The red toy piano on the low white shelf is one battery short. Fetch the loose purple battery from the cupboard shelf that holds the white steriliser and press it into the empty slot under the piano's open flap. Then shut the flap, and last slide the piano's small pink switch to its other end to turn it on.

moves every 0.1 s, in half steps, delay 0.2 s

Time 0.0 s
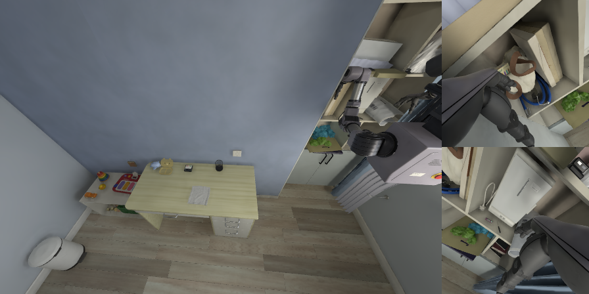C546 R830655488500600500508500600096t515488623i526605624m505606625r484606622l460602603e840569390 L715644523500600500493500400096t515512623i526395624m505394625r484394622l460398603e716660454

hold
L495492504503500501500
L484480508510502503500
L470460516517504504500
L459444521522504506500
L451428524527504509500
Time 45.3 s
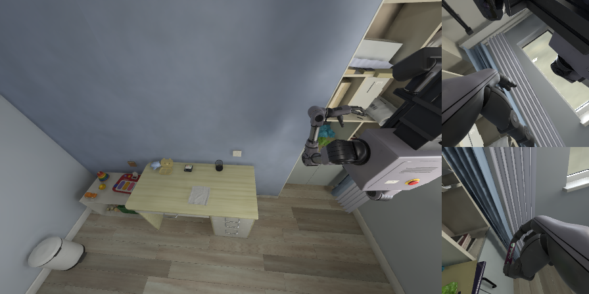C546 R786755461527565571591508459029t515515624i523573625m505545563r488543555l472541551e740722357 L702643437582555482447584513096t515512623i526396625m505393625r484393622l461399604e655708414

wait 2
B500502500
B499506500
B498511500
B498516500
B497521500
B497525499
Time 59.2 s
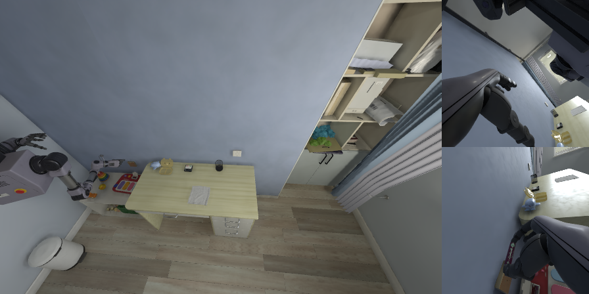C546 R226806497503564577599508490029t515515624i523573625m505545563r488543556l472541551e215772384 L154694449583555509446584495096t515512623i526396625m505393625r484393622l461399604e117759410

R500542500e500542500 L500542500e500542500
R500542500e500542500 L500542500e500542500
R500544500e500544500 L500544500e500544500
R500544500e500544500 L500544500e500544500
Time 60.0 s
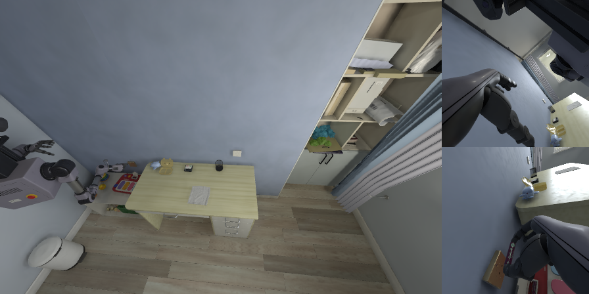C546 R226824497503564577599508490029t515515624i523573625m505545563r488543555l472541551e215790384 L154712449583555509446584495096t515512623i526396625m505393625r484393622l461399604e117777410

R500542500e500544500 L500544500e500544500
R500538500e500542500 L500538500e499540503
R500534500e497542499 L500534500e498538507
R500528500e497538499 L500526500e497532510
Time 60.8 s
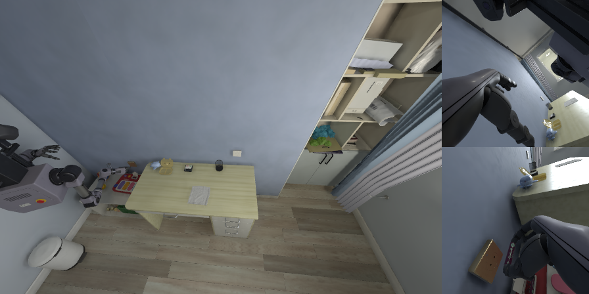C546 R226836497503564577599508490029t515515624i523573625m505545563r488543555l472541551e214804384 L154725449583555509446584495096t515512623i526396625m505393625r484393622l461399604e116790411

hold
Rt502518497i498484497
hold
hold
hold
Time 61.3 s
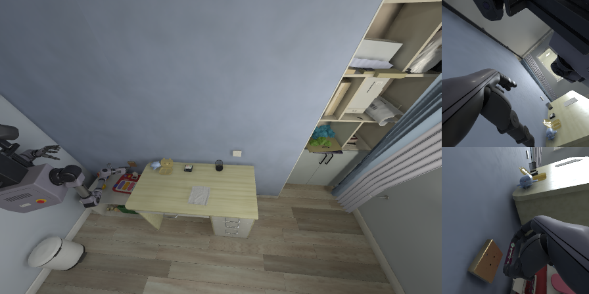C546 R226837497503564577599508490029t515515624i523573625m505545563r488543555l472541551e214805384 L154725448583555509446584495096t515512623i526396625m505393625r484393622l461399604e116791411

hold
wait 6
R495520493496502500500
R490542485490504502500
R485566478484506502500
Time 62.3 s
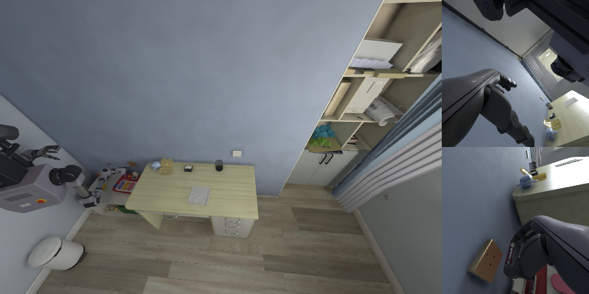C546 R226837497503564577599508490029t514515624i523573626m505545563r488543555l472541551e214805384 L154725448583555509446584495096t515512623i526396625m505393625r484393622l461399604e116791411

R483580474479508502500
R483588472479510502500t504518497
R482588471479510502500
R484586470479510502500
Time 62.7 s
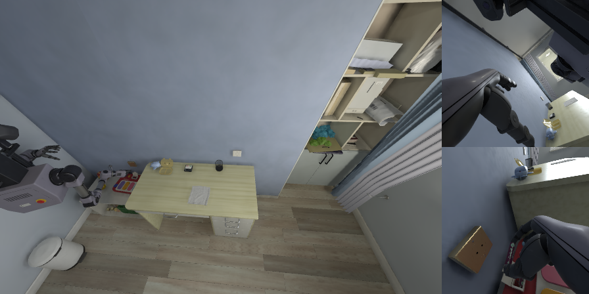C546 R223851492506573568599507484029t514515624i523573626m505545563r488543555l472541551e211804386 L154725448583555509446584495096t515512623i526396625m505393625r484393622l461399604e116791411

R483578474479508502500
R487560479484506502500
R490540487490504502500
R497522493494502502500
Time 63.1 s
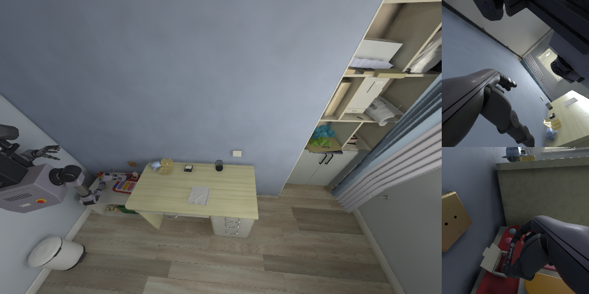C546 R219869486509582557597505477029t516515624i523574626m505545563r488543556l472541551e209805391 L154725448583555509446584495096t515512623i526396625m505393625r484393622l461399604e116791411

hold
hold
hold
hold
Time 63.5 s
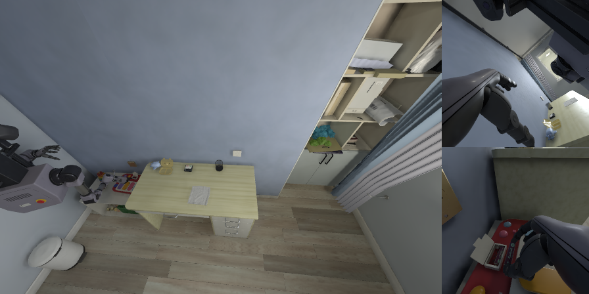C546 R219873484509584554597505476029t516515624i523574626m505545563r488543555l472541551e208805392 L154725448583555509446584495096t515512623i526396625m505393625r484393622l461399604e116791411

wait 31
Rt502518497
hold
hold
hold
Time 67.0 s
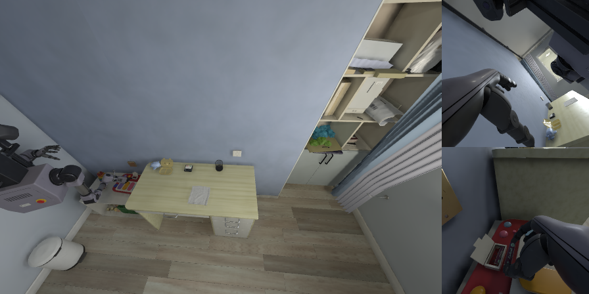C546 R219873485509584554597505476029t515515624i523574626m505545563r488543556l472541551e208805392 L154725448583555509446584495096t515512623i526396625m505393625r484393622l461399604e116791411

hold
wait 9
R504508520497500499500
R507516540496502500500
R509520556494502500500
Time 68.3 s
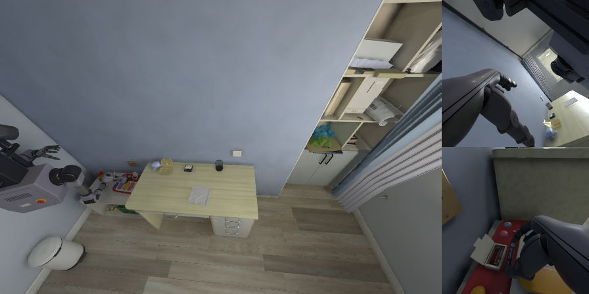C546 R219873485509584553597505476029t515515624i523574626m505545563r488543555l472541551e208805393 L154725448583555509446584495096t515512623i526396625m505393625r484393622l461399604e116791411

R511520554494502500500
R507522538494502500500
R504520522
R502520510
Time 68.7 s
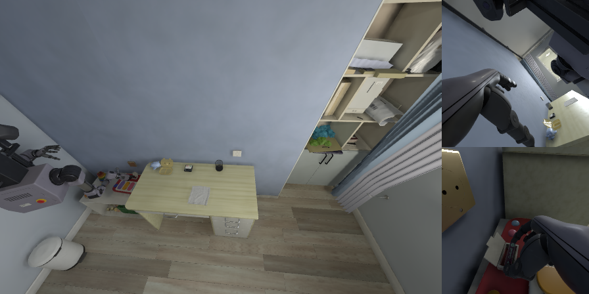C546 R221878496510586550596504474029t515515624i523574626m505545563r488543555l472541551e209804407 L154725449583555509446584495096t515512623i526396625m505393625r484393622l461399604e116791411

R502518506
R501510502
hold
hold
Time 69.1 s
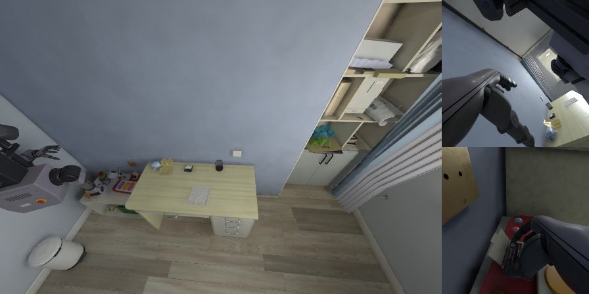C546 R221881497510586549596504474029t515515624i523574626m505545563r488543555l472541551e209804410 L154725449583555509446584495096t515512623i526396625m505393625r484393622l461399604e116791411

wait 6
Rt503515498i499485497
Rt501506499i499494499
R500498500t500499500i500501500
R503494501
R504494500i500501500
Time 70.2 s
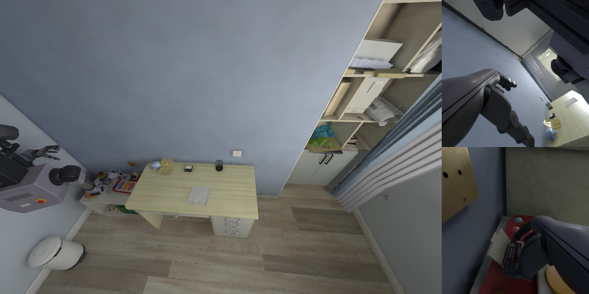C546 R221881497510586549596504474031t515514624i523574626m505545563r488543555l472541551e209804410 L154725448583555509446584495096t515512623i526396625m505393625r484393622l461399604e116791411

R505494502501502502500t500499500
R507496502500502504500t500498500i500502500
R508498503500500504500t500494500i501507500m500499502r500499502l500499502
R509500501501500504500t500493500i501510500m500499506r500498506l501498505
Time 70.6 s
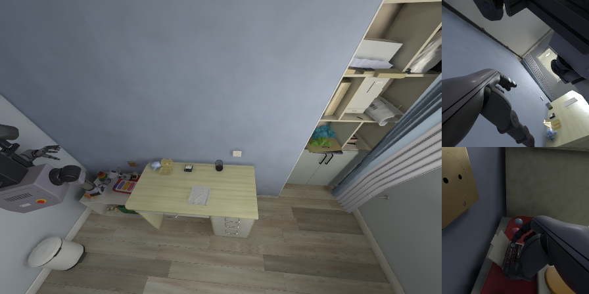C546 R222880498509587549596505473033t515512624i523576626m505545563r488543555l472541551e210804410 L154725448583555509446584495096t515512623i526396625m505393625r484393622l461399604e116791411

R507498502501500504500t500491500i501511500m500498507r500497506l501497505
R504500500t500491500i501510500m500499507r500498507l500498506
Rt500494500m500500506r500499505
Rt500498500l500500503
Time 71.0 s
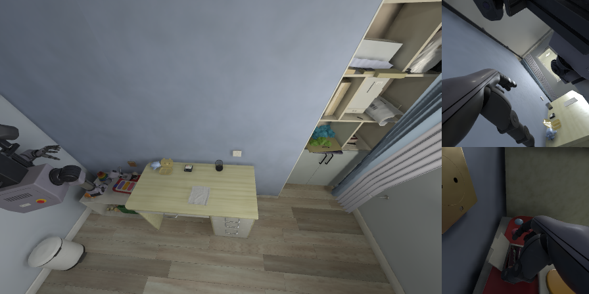C546 R224880498507587550596508473048t515503624i524588626m505543570r489540562l473538556e211805409 L154725448583555509446584495096t515512623i526396625m505393625r484393622l461399604e116791411

Rr500500502
Rm500500501
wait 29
R501506497501492508500
R502512495505486517500
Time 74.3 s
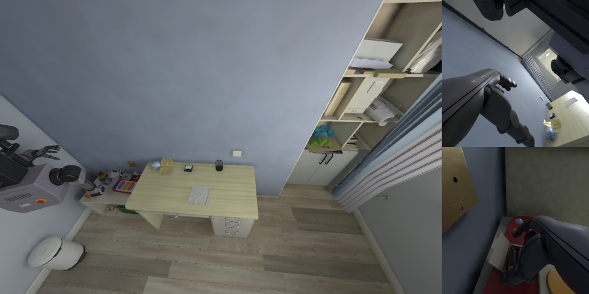C546 R224880498507587550596508473051t515501624i525592626m505543574r489540566l473538559e211805409 L154725448583555509446584495096t515512623i526396625m505393625r484393622l461399604e116791411

R506514493504488520500
R505512496504496520500
R503508501504500520500
R501508502504500520500t500502500
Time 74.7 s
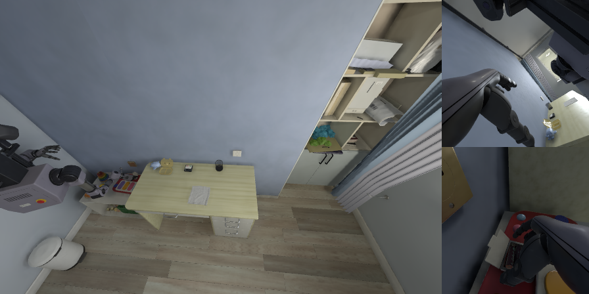C546 R224882497492585552596521480051t515501624i525592626m505543574r489540566l473538559e216806404 L154725448583555509446584495096t515512623i526396625m505393625r484393622l461399604e116791411

R502506499501498513500t501505500i500497500
Rt500505500
R502500499498500501500t500505500i500497500
R503500501498500501500t500505500i500497500
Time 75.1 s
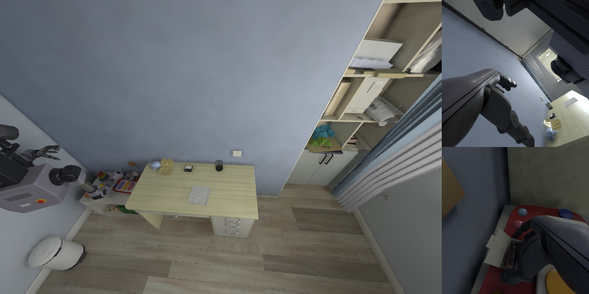C546 R224883497484583553594530481047t515505624i524589626m505543574r489540566l473538559e218806403 L154725448583555509446584495096t515512623i526396625m505393625r484393622l461399604e116791411

Ri500497500
R502500499498500501500t500504500i500497500
R502500499t500503500i500496500
R503500501498500501500t500503500i500496500
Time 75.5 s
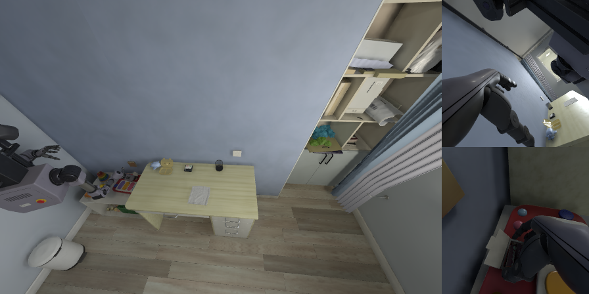C546 R224883497484584552593530481040t515509624i524586626m505543574r489540566l473538559e219806403 L154725448583555509446584495096t515512623i526396625m505393625r484393622l461399604e116791411

Ri500496500
R502500499497498499500t500501500i500498500
Rt500512499i499488499m500500498r500500498l500500499
R500500500498500501500t501526496i498476496m500500497r500500497l500500497
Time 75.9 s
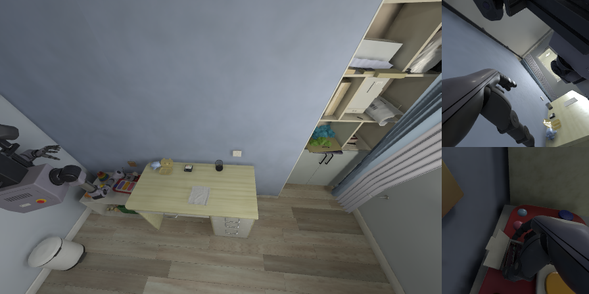C546 R224883497483585551593530481038t515511624i524583626m505543574r489540566l473538559e219806403 L154725448583555509446584495096t515512623i526396625m505393625r484393622l461399604e116791411

R500500500498500501500t502535492i497467492m500500497r500500497
Ri497468491m500500497r500500497
Rt504535491i497464489m500500497r500500497l500500498
Rm500500497r500500497l500500498
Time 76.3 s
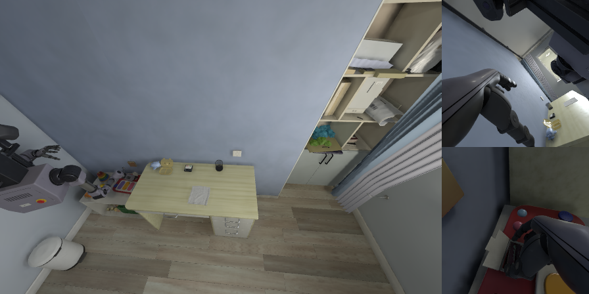C546 R225883497483585549593530481030t513517624i523580626m505543571r489540563l473538556e219806403 L154725449583555509446584495096t515512623i526396625m505393625r484393622l461399604e116791411

Rt505534490m500500497r500500497l500500498
Rm500500497r500501497l500501498
Rm500500497l500501498
Rm500500497r500501498l500501498
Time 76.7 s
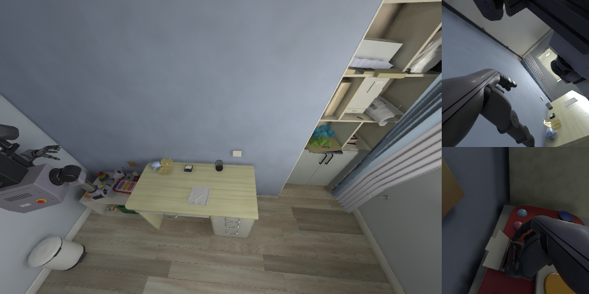C546 R225883497483585550593530480030t513517624i523580626m505543567r489540559l473538554e219806403 L154725449583555509446584495096t515512623i526396625m505393625r484393622l461399604e116791411

Rm500501498r500501498l500501498
Rt506534490m500501498
Rr500501499l500501499
Rm500501499r500501499l500501499
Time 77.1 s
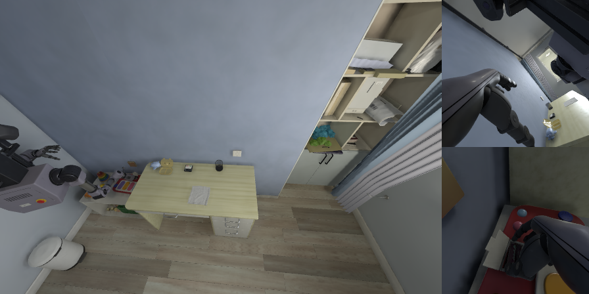C546 R225883497483585550593530480030t514517624i523580626m505544564r488542556l472539552e219806403 L154725449583555509446584495096t515512623i526396625m505393625r484393622l461399604e116791411

R499500503500504500500
R499500503497508499500r500501500
R499502503497510499500
R499502503497510499500
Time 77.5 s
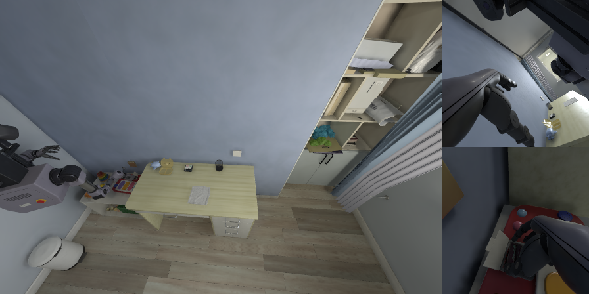C546 R225883497484585550593530478030t515517624i523580626m505545563r488543555l472540551e219806404 L154725448583555509446584495096t515512623i526396625m505393625r484393622l461399604e116791411

R499502503498506494500
R498504501496502491500
R498504501497500488500
R498504501497498488500
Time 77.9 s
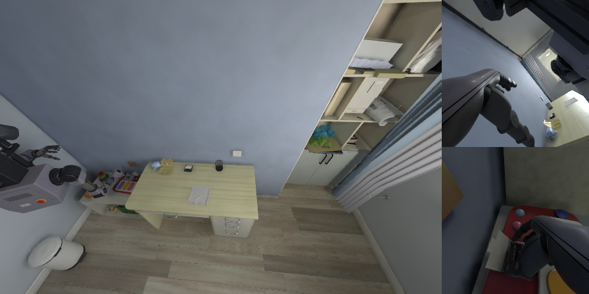C546 R225883498489587549592527473031t515517624i523580626m505545563r488543556l472540551e217805407 L154725448583555509446584495096t515512623i526396625m505393625r484393622l461399604e116791411

R498504501498498490500
R500504500499500492500
hold
Rt502523495i498475495
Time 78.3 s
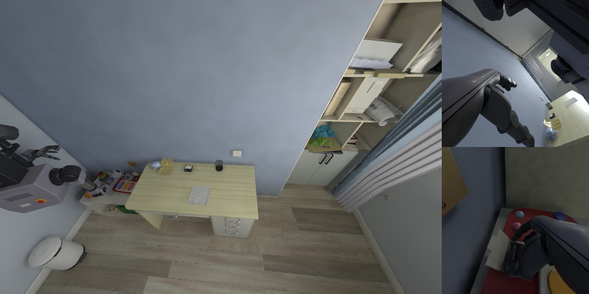C546 R224884498495588548594521473031t515516624i523580626m505545563r488543556l472540551e215805409 L154725448583555509446584495096t515512623i526396625m505393625r484393622l461399604e116791411

Rt500506500i499494500
Rt500499500i500501500
hold
Rt500501500i500501500
Rt500502500
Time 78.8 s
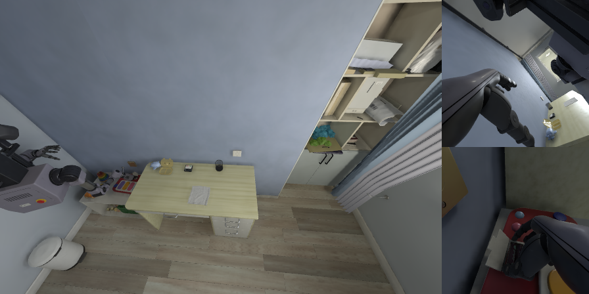C546 R224884498495588548594520473036t515513625i524582626m505545563r488543556l472540551e215805409 L154725448583555509446584495096t515512623i526396625m505393625r484393622l461399604e116791411

Rt500499500i500503500
Rt501494500i501507500m500499504r500498504l500499503
Rt501493500m500498507r500497506l500499504
Ri500503500m500498507r500497507l500499505
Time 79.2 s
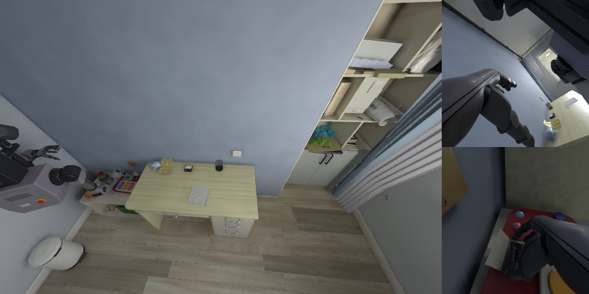C546 R224884498496588548594519473040t515510625i524586626m505545563r488543556l472540551e215805409 L154725449583555509446584495096t515512623i526396625m505393625r484393622l461399604e116791411

Rt500499500i500499500m500500507r500499506l500499505
Ri500497500m500500505r500500504l500499504
Rt500502500i500497500l500499503
Rr500500501
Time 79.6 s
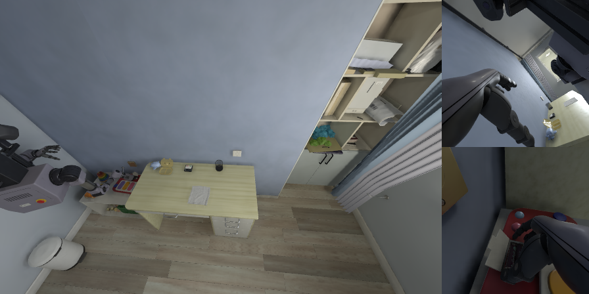C546 R225884498496588548594519473045t515506625i524588626m505543572r489540564l473538558e215805409 L154725449583555509446584495096t515512623i526396625m505393625r484393622l461399604e116791411

Rm500500501r500500501
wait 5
R497488499498500494500
R497478497494500490500
R499474496492500486500
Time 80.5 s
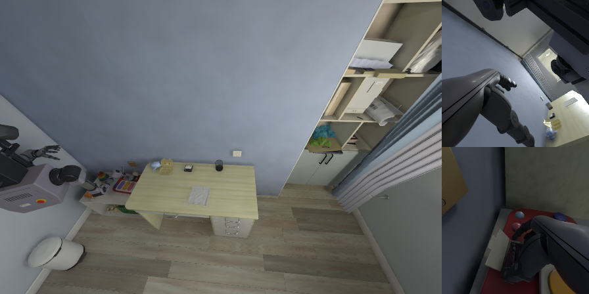C546 R225884498496588547594519473043t515507625i524586626m505543574r489540566l473538559e215805409 L154725448583555509446584495096t515512623i526396625m505393625r484393622l461399604e116791411

R506476498490500485500
R517484495490500487500
R523494497494500490500
R520504496497500493500
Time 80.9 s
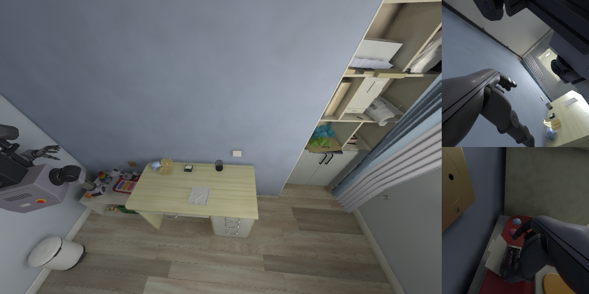C546 R226879496505591541596507472043t515507625i524586626m505543574r489540566l473538559e213805410 L154725449583555509446584495096t515512623i526396625m505393625r484393622l461399604e116791411

R510514498
R502518499
R500520500
R500518500
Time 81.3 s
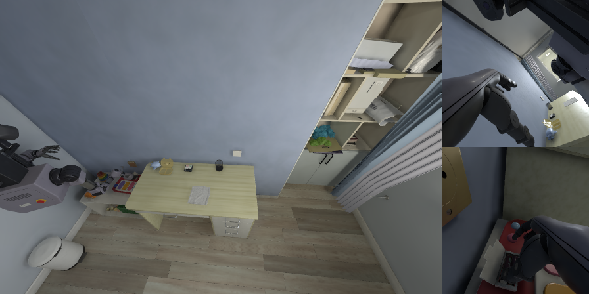C546 R229881496508591540596503472043t515507625i524586626m505543574r489540566l473538559e214805411 L154725448583555509446584495096t515512623i526396625m505393625r484393622l461399604e116791411

R500518500
R500512500
Rt499501500
Rt499501500
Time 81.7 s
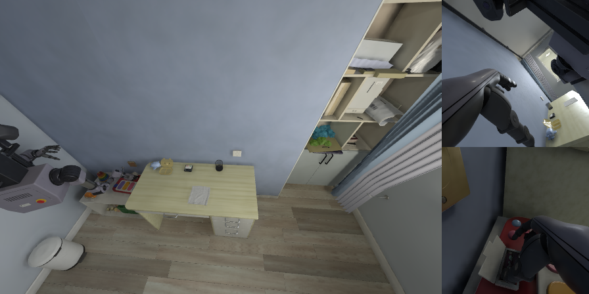C546 R229883496508591540596504472043t516507624i524586626m505543574r489540566l473538559e213804412 L154725448583555509446584495096t515512623i526396625m505393625r484393622l461399604e116791411

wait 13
Rt499501501
hold
Rt499502500
Rt499502500
hold
hold
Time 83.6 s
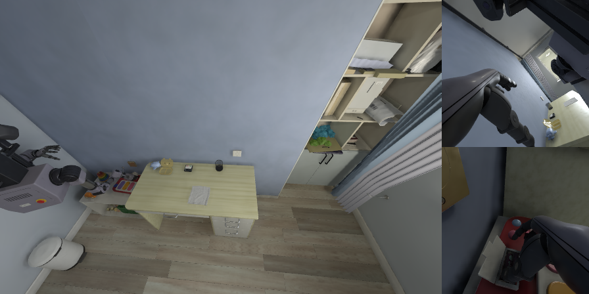C546 R229883496507591541596505472042t515507624i524586626m505543574r489540566l473538559e214804412 L154725449583555509446584495096t515512623i526396625m505393625r484393622l461399604e116791411

Rt499502500
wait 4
Rt499503500
R501504497t500502500
R500490500500500496500t500505500i500496500
R501472502503500497500t500508500i499492500
R496458506507500497500t500510500i499490500
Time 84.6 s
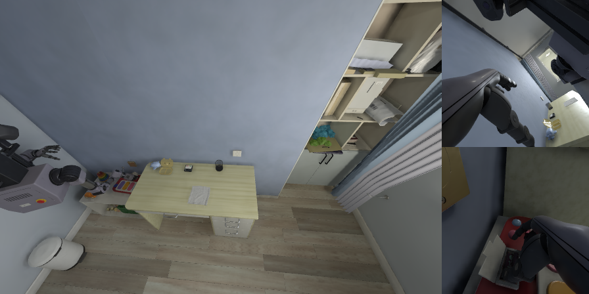C546 R229883496508591541596504472040t515509624i524585626m505543574r489540566l473538559e214805412 L154725449583555509446584495096t515512623i526396625m505393625r484393622l461399604e116791411

R491454510509500496500t500510500i499489499
R485456517509500496500t500508500i499489499
R483460522510500498500t500507500i499489500
R486470529510500498500t500508500i500496500
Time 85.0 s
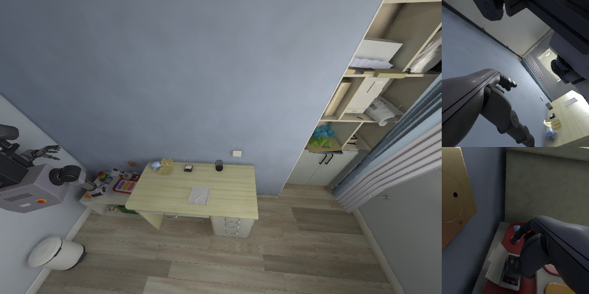C546 R227874498509588546596504473022t515520624i523572625m505543574r489540566l473538559e213805409 L154725448583555509446584495096t515512623i526396625m505393625r484393622l461399604e116791411

R490478534510500498500t500502500i500496500
R495490541508500499500t500503500i500497500
R499500541506500500500t500499500i500499500
R502510533t501509498i500492498m500500499r500500499
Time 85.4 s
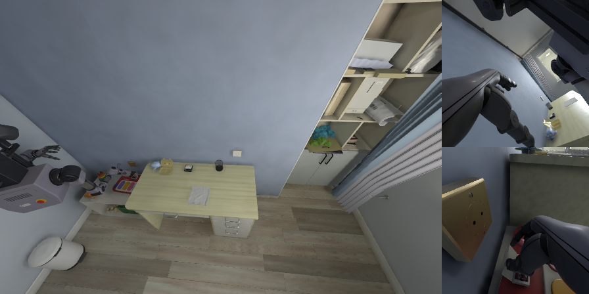C546 R225869505510585552596505473014t515525624i522566625m505543574r489540566l473538559e211804412 L154725448583555509446584495096t515512623i526396625m505393625r484393622l461399604e116791411

R503518525502500499500t500501500i500499500m500501500r500500501
R501524513t500502500i500499500r500500501
R498526501t500508498i499492498m500500498r500500499l500500499
R496518480498500501500t500499500i500502500m500499500r500500499l500500501
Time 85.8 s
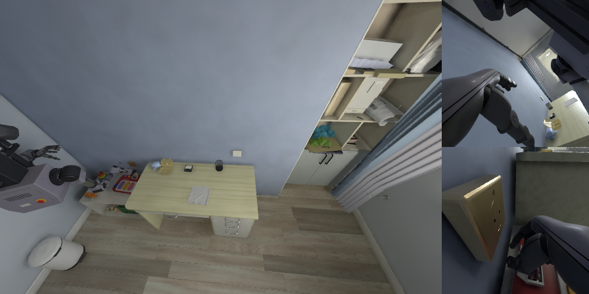C546 R225872511511584553596505473009t515529624i522562625m505544574r489540566l473538559e211803419 L154725449583555509446584495096t515512623i526396625m505393625r484393622l461399604e116791411

R493506460496500501500t500499501i500503501m500500501
R491498445492500501500r500500501
R491500444492500501500
R492510447490500502500
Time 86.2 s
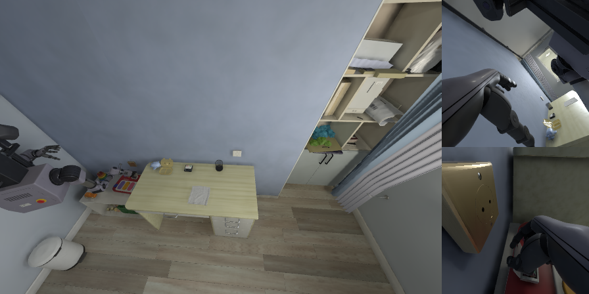C546 R224874504510586551596505473009t515529624i522563626m505544574r489540566l473538560e210804413 L154725448583555509446584495096t515512623i526396625m505393625r484393622l461399604e116791411

R492522452488500503500
R493530462488500503500
R497532475490500502500
R499526487492500501500
